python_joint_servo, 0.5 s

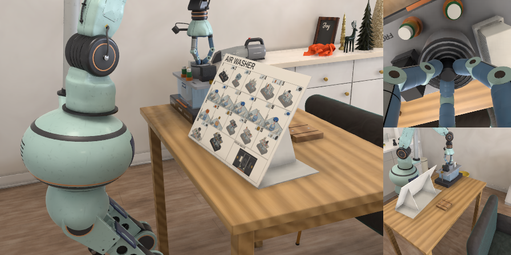R joints -30 13 106 -5 54 -6, 380 221 209, -1 0 -100, 78 63 -1, 14, tips 0 -14 146, 14 8 146, -13 7 146. Torso joints 259. Base. Camera -118 -1255 496, 28 90 -34, 95 -31 -4
arm.servo_j([-0.522, 0.235, 1.851, -0.085, 0.936, -0.111])
arm.gripper.move(0.014)
arm.move_thumb(0.000, -0.014, 0.146)
arm.move_index(0.014, 0.008, 0.146)
arm.move_middle(-0.013, 0.007, 0.146)
torso.move(0.259)
base.move(0.000, 0.000, 0.000)

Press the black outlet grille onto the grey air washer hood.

arm.servo_j([-0.522, 0.233, 1.850, -0.084, 0.939, -0.111])
arm.gripper.move(0.039)
arm.move_thumb(0.000, -0.031, 0.146)
arm.move_index(0.028, 0.017, 0.145)
arm.move_middle(-0.027, 0.016, 0.146)
